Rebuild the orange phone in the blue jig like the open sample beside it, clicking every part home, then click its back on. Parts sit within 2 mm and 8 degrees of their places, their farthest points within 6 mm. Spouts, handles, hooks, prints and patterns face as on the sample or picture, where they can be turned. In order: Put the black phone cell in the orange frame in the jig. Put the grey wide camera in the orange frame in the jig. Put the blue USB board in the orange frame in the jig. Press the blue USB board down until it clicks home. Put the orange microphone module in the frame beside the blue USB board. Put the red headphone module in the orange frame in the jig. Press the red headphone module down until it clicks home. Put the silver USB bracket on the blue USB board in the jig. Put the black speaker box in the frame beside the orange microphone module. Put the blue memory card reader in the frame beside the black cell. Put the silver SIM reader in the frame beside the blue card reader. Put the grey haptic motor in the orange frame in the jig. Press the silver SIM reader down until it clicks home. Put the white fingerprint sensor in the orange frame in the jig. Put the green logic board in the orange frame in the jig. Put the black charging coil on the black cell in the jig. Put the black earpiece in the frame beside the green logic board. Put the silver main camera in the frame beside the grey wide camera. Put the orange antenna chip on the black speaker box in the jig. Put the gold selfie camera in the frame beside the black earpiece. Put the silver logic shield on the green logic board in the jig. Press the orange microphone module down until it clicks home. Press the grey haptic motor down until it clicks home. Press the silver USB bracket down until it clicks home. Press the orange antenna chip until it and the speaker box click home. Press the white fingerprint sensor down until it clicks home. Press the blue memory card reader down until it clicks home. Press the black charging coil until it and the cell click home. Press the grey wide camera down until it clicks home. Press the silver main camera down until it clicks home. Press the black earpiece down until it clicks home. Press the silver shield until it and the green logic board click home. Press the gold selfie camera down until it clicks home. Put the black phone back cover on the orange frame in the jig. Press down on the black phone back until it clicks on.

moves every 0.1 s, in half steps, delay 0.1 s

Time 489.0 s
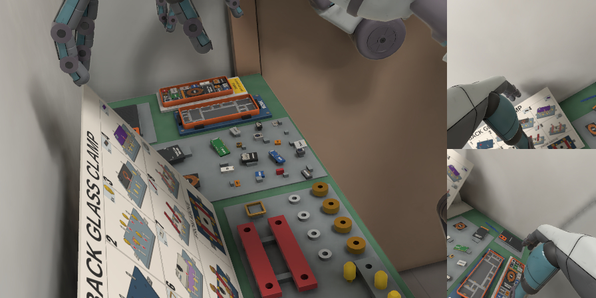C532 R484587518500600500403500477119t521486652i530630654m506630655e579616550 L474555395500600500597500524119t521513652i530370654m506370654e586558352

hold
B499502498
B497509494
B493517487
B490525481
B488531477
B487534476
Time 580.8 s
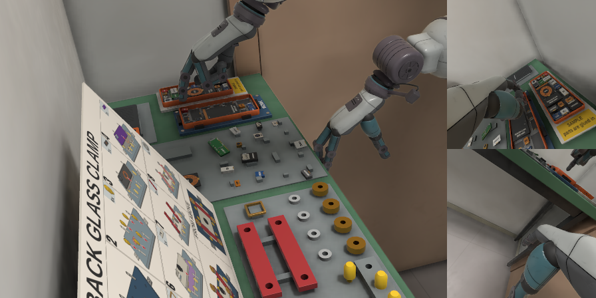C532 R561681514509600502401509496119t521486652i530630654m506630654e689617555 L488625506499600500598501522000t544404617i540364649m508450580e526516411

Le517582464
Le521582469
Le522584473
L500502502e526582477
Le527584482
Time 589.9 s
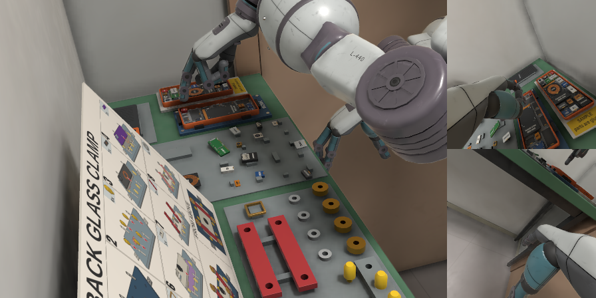C532 R561681513509600502401509496119t521486652i530630654m506630654e689617555 L489622500500600500598500522000t544404617i540364650m508450580e554583397

hold
hold
L500500498
hold
hold
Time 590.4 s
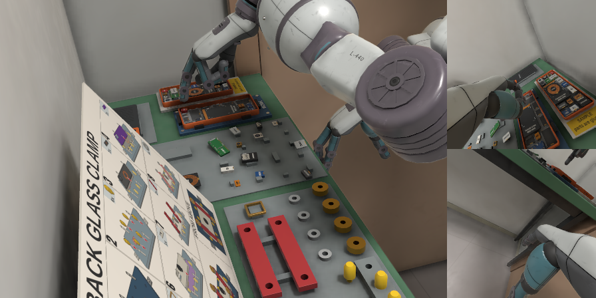C532 R561681514509600502401509496119t521486652i530630654m506630654e689617555 L489622499500600500598500522000t544404617i540364650m508450580e554583397

hold
L494514499500516500500e498490484
L490528501500532500500e501486468
L488534500500536500500
L493528503500530500500
L498520502502518500500
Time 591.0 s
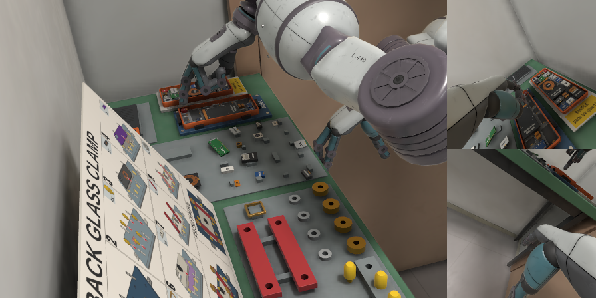C532 R561681514509600502401509496119t521486652i530630654m506630654e689617555 L488627500500600499600500506000t544404617i540364650m508450580e554581393

L502516502502506500500
L505512509502490500500
L506510517500478500500
L507512521500472500500
L509518522500470500500
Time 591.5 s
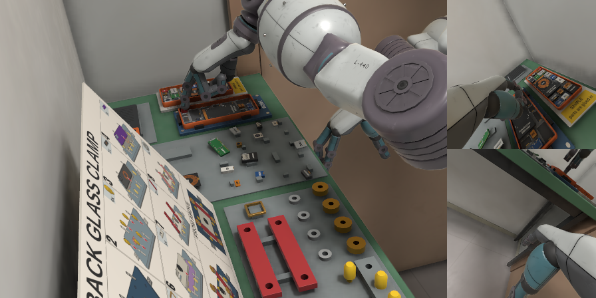C532 R561681513509600502401509496119t521486652i530630654m506630654e689617555 L488630502499600500600501505000t544404617i541364650m508450580e556583394

L514532516498476498500i500500499e504520539
L515544508499484496500e506518527
L510544501i500504501
L502532498i499505502
L486498496i499509504
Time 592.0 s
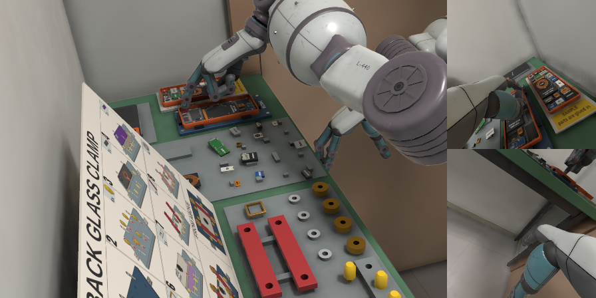C532 R562681514509600502401509496119t521486652i530630654m506630654e689617555 L491633506494600501597505522000t544404617i542354644m508450580e557587401

L474466496i498511505
L477452495i498511505
L491452491i499508504e480474499
L505464477i500502501
L509472465498500498500i500499500
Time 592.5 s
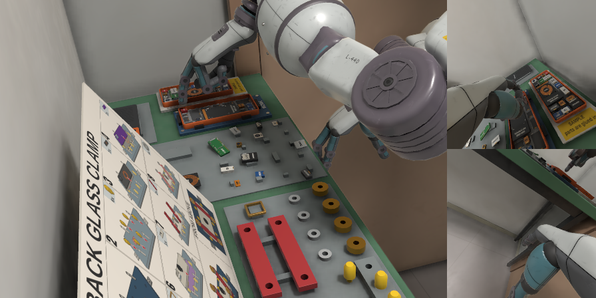C532 R561681514509600502401509496119t521486652i530630654m506630654e689617555 L488625504499600500598501522000t544404617i540366650m508450580e554583400

L506484473
hold
hold
hold
L500500500
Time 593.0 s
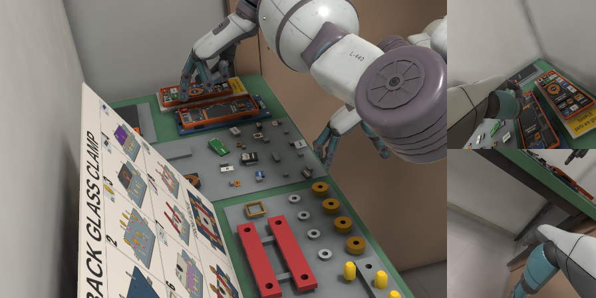C532 R561681514509600502401509496119t521486652i530630654m506630654e689617555 L489622500500600500598500522000t544404617i540364650m508450580e554583397

L501508508500498500500
L498522526500494500500
L497532536500492500500
L495532532500492500500
L497524518
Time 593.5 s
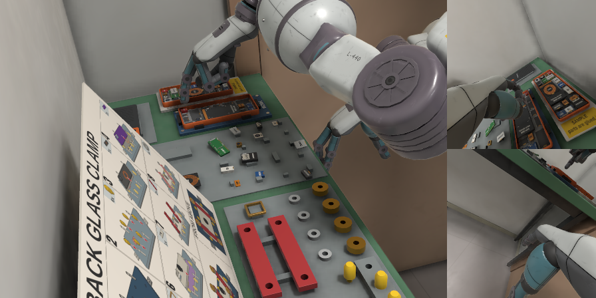C532 R561681513509600502401509496119t521486652i530630654m506630654e689617555 L489626504500600500597500525000t544404617i540364650m508450580e554584402

L499520506
L505520497502502502500e505502493
L511528494502508500500e509502479
L515534492500510500500
L517546494
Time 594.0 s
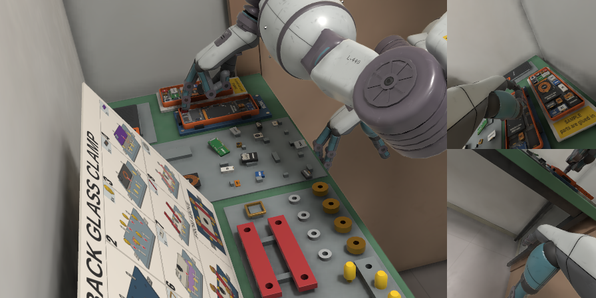C532 R561681514509600502401509496119t521486652i530630654m506630654e689617555 L489631506499600500597501525000t544404617i540363649m508450580e555586404

L515546496
L508540497i500506503
L497522495i500508504
L484496496i500511505
L478478497i499513506
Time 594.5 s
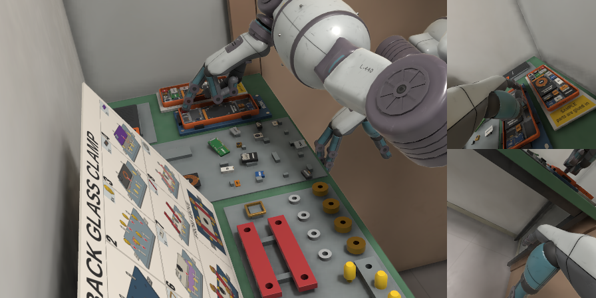C532 R562681514509600502401509496119t521486652i530630654m506630654e689617555 L492634505493600501597507522000t544404617i541352644m508450580e558588401

L478470499i499512505e477478507
L488464498i499513505e481478503
L497462493i499506502e486480496
L504462484i500499500
L507472469i500494498
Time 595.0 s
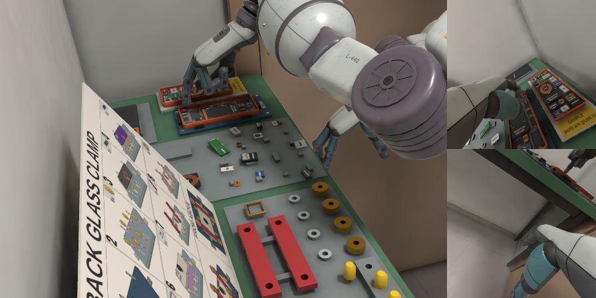C532 R561681514509600502401509496119t521486652i530630654m506630654e689617555 L489627505499600500597501522000t544404617i540370652m508450580e554584402

L509482469
L503492478
L503498496
hold
hold
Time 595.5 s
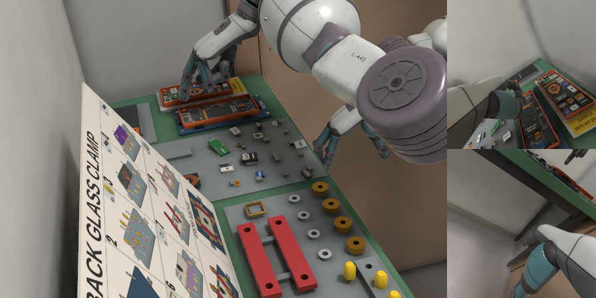C532 R561681513509600502401509496119t521486652i530630654m506630654e689617555 L490622499500600500597500522000t544404617i540365650m508450580e555583397

L500502500
hold
L500504500
hold
hold
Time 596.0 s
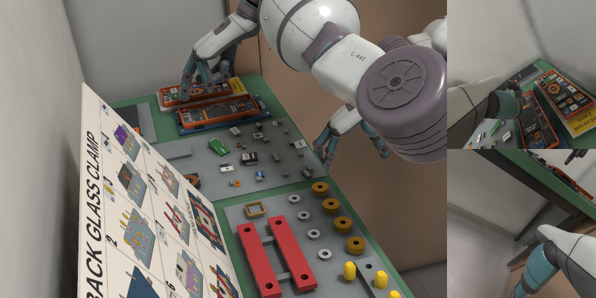C532 R561681514509600502401509496119t521486652i530630654m506630654e689617555 L490622499500600500597500522000t544404617i540365650m508450580e555583397

hold
hold
Lt500508509i497500500m500500501
Lt496534529i491502502m500499504
Lt489568538i488504503m501498508
Lt484587529i486506503m501498509
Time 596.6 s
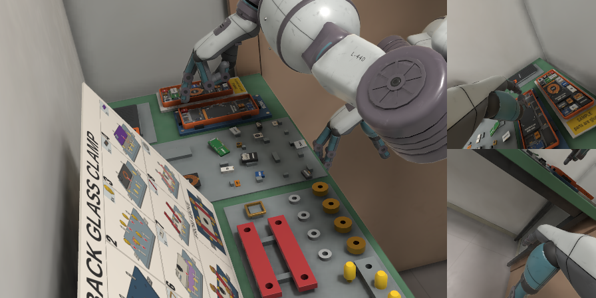C532 R561681514509600502401509496119t521486652i530630654m506630654e689617555 L490623500500600500597500522005t541433644i532365651m508449584e555583397

Lt483578509m501498507
Lt487547497i494503500m500497505
Lt492524495m500498503
Li499498499
hold
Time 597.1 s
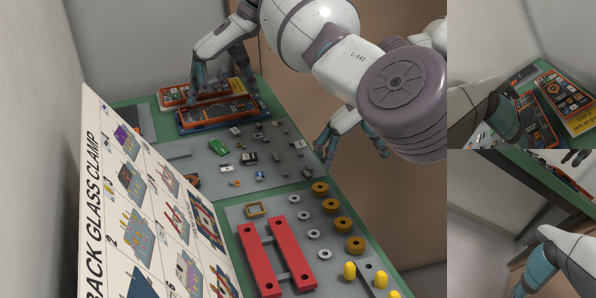C532 R561681514509600502401509496119t521486652i530630654m506630654e689617555 L490623500500600500597500522079t523510653i522375654m509446592e555583397

hold
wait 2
L502496498500506500500t499491502i499504501
L505494497500514500500t499488502i499507501
L507492495500520500500t500485501i500509500
L509494493502522500500t500488500i500508499
